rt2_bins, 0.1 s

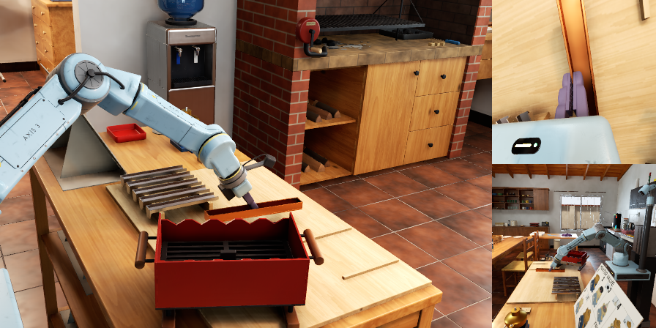R 738 196 66, 54 -6 -84, -12 -99 0, 2. Base. Camera 123 -796 657, 47 79 -38, 87 -50 4

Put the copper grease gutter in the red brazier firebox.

0 115 118 137 128 129 122 255 128 128 128
